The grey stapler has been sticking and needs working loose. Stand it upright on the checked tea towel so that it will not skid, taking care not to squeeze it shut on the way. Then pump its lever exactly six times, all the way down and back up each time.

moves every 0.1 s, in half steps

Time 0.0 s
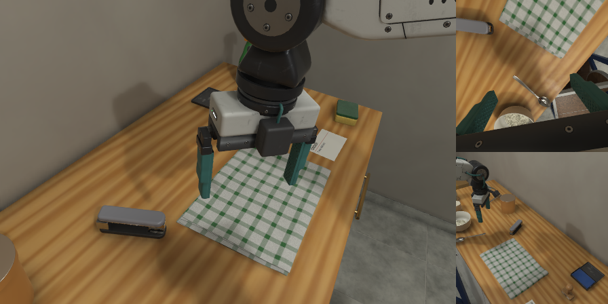C538 R516571329500600500595500530110

R500500500500500500491
R491500504500494500500
R474502512500484500482
R456508520500474500500
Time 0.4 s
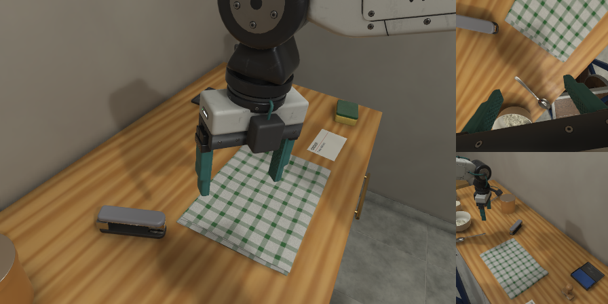C538 R512571331500600500592500538092

R444512528500466500491
R432520533500458500500
R427528536500452500491
R426538535500450500500
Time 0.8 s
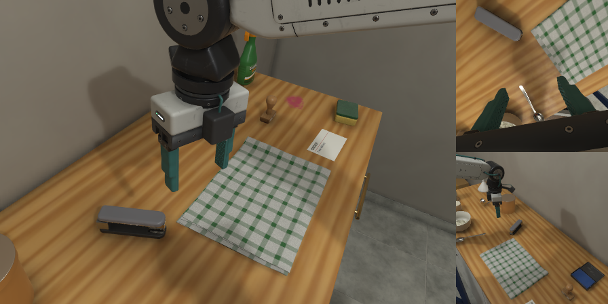C538 R497577338501600500574500567074

R428544534500450502491
R433552531500450502500
R439558530502452500491
R444566528502452500500
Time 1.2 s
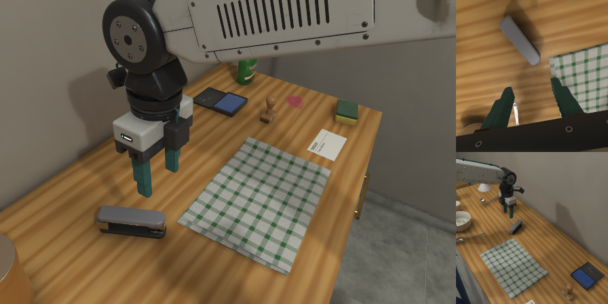C538 R482589345501600500544500590056

R449570525500450502500
R460568519500454502500
R470560513501462502500
R482546508502472500500
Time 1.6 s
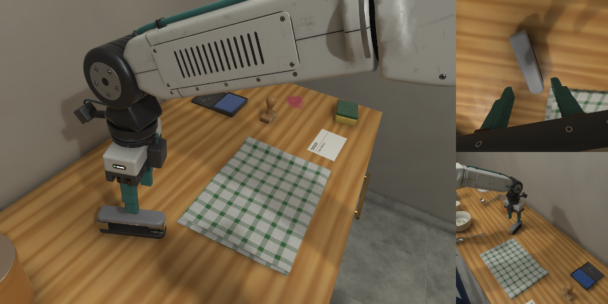C538 R474603349500600500512500599056

R488534505500480500500
R493520502500488500500
hold
hold
R500502500
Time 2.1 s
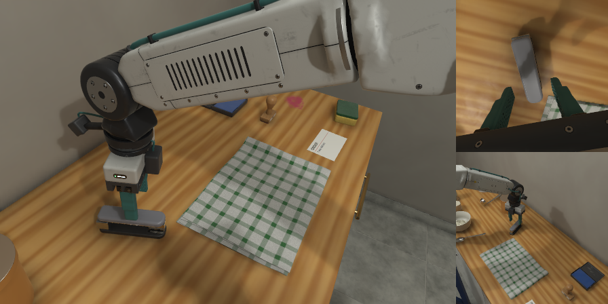C538 R473607350500600500505500600056

R492516498
R483530496
R483544496
R488552497
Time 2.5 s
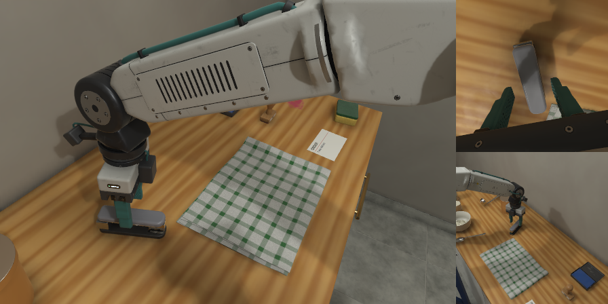C538 R470613349500600500505500600056

R494550499
R498538500
R500526500
R500516500500500502470
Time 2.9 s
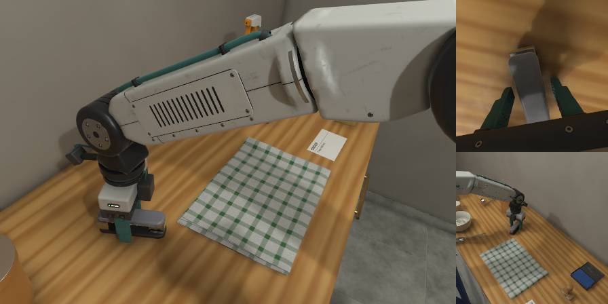C538 R469622349500600500505500600056

R502508500
R502504500
hold
hold
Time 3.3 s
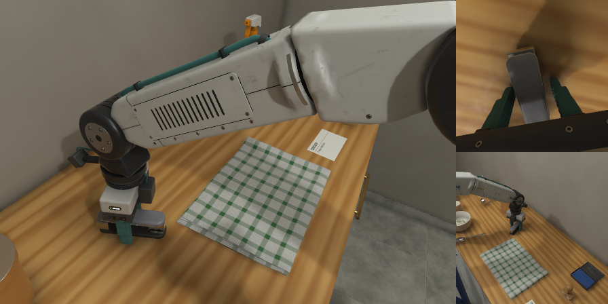C538 R469624349500600500505500600039

hold
hold
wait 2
R502486500
R509470504
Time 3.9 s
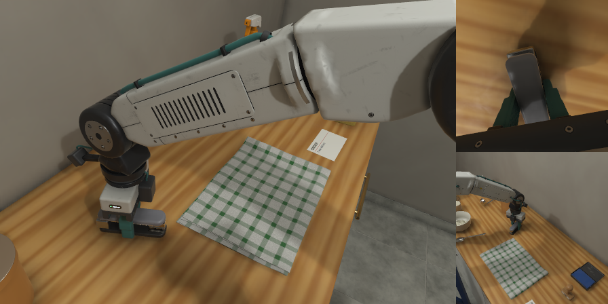C538 R470622349500600500505500600033

R526460511
R545462519
R565468528
R582476534
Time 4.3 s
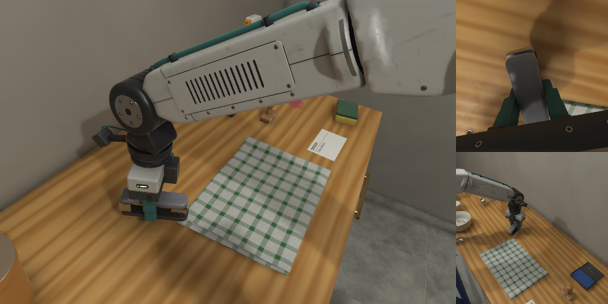C538 R482614354499600500505500600033

R588482538
R589488540
R591494539
R591498539
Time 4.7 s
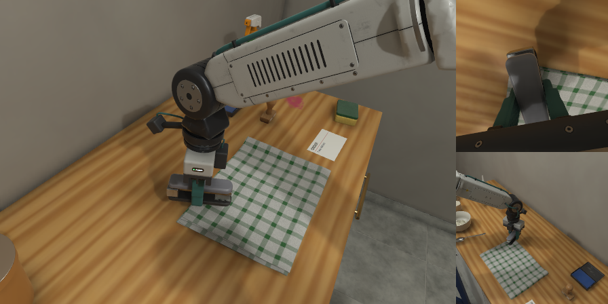C538 R502612363499600500505500600033

R591500539
R589504540
R589510538
R586516537
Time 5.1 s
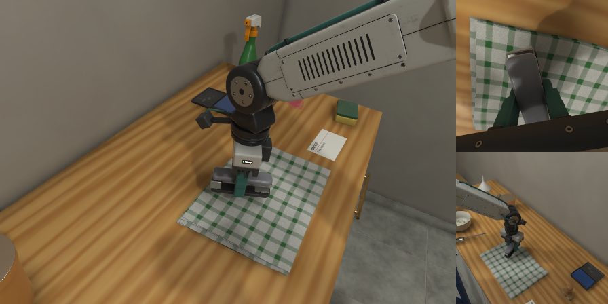C538 R522614372499600500505500600033

R571524530
R552532523
R530532513
R511526505
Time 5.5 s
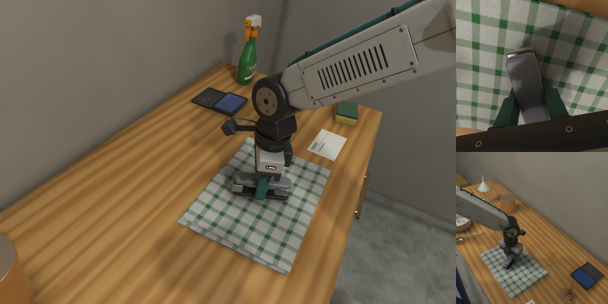C538 R532621376500600500505500600033

R502518500
R500510500
hold
R500502500
hold
hold
R500500500
hold
R500500500
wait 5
R500500500500500500516
hold
hold
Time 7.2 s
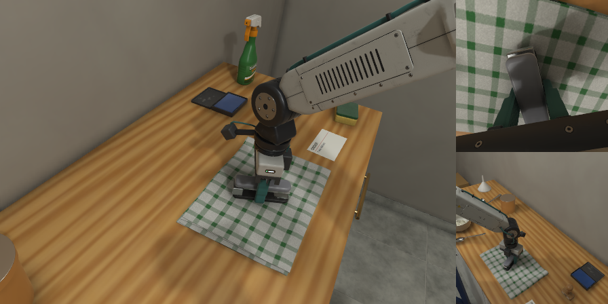C538 R532623376500600500505500600033

hold
hold
hold
R500496500
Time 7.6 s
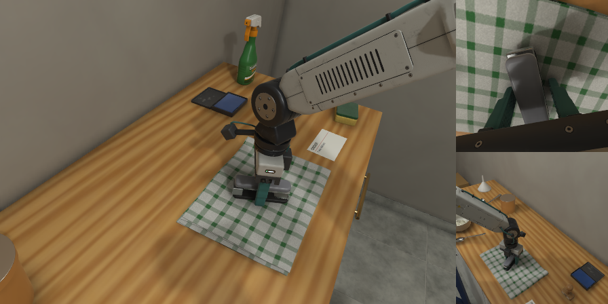C538 R532623376500600500505500600049

R502482499
R506464499
R515444499
R523438499500500500460
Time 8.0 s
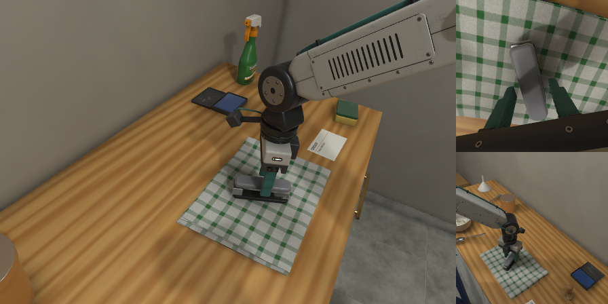C538 R534613376500600500505500600049

R533458498500500500460
R540484497500500500460
R538502497
R529510499500500498468
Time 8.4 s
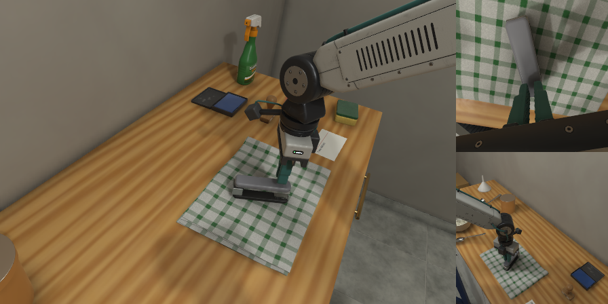C538 R542610376500600500505500600009

R515508499
hold
hold
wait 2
R502512500
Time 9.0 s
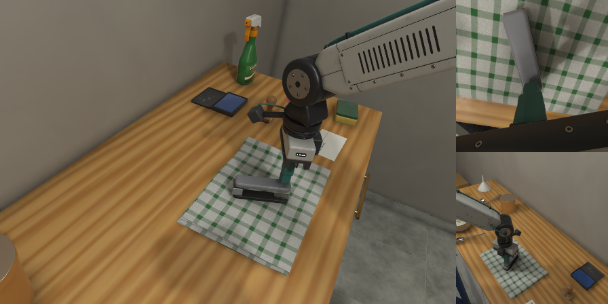C538 R543611376500600500505500600000

R502522500
R502526499
R502524499
R500520500
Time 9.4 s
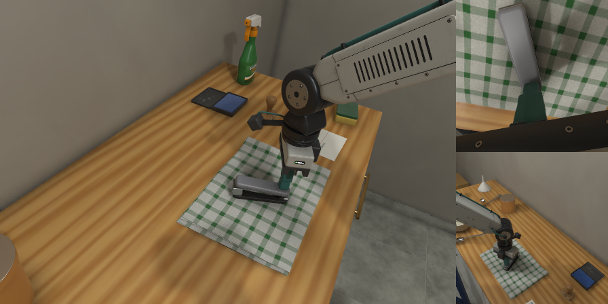C538 R544615376500600501505499600000

R500514500
R500514498
hold
hold
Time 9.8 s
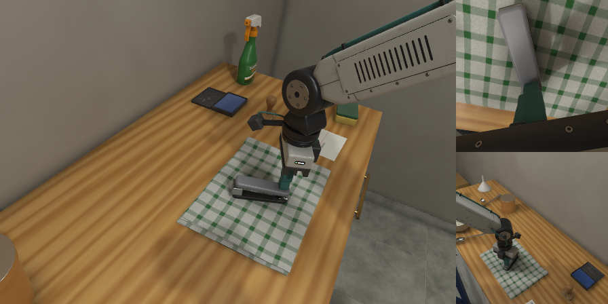C538 R544615376500600501505499600000

R498494500
R498476500
R499480498
R500496498
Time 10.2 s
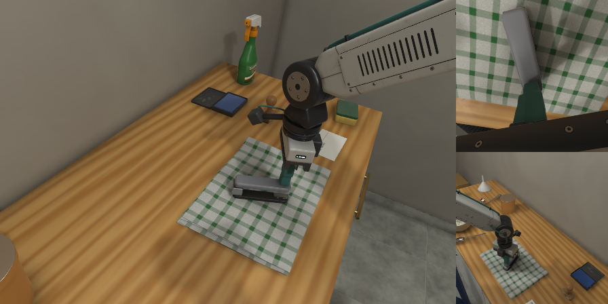C538 R543612376500600500505500600000

R502518500
R502536500
R502528500
R500510500
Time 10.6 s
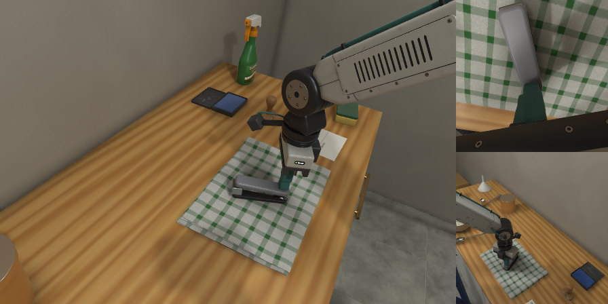C538 R543615376500600501505499600000

R498494500
R498476500
R500478500
R500496500
